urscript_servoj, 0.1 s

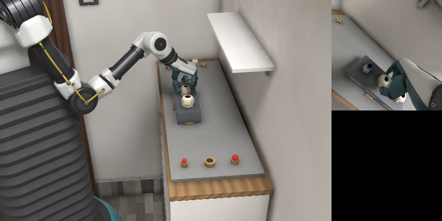R joints 14 6 105 -9 -84 22, 495 -303 99, 0 -1 -100, 92 -40 1, 24, tips 15 20 124, 15 74 125, 6 43 71, -9 40 62, -22 40 56. Torso joints 440. Base. Camera -264 -1285 796, 47 70 -54, 81 -58 -3
servoj([0.2437, 0.1076, 1.8308, -0.1526, -1.4718, 0.3821])
rq_move(192)
set_thumb([0.015, 0.020, 0.124])
set_index([0.015, 0.074, 0.125])
set_middle([0.006, 0.043, 0.071])
set_ring([-0.009, 0.040, 0.062])
set_little([-0.022, 0.040, 0.056])
set_torso([0.440])
set_base([0.000, 0.000, 0.0000])

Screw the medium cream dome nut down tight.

servoj([0.2175, 0.3043, 1.8808, 0.3257, -1.4291, 0.0089])
rq_move(191)
set_thumb([0.015, 0.019, 0.124])
set_index([0.015, 0.073, 0.125])
set_middle([0.006, 0.043, 0.073])
set_ring([-0.009, 0.040, 0.064])
set_little([-0.022, 0.040, 0.058])
